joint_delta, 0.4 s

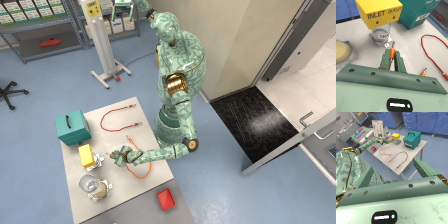R joints 69 75 -11 115 -72 97 -38, 355 -257 517, 23 86 -45, 92 -34 -18, 110. L joints -18 59 22 100 -97 49 -57, 467 478 112, 74 -35 -57, -43 -90 0, 14. Torso joints 325. Base. Camera 232 876 1162, -10 -53 -84, -99 13 4

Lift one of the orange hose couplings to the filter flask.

R505498498499498503502500 L420457602566300455777486 T499 B500500500
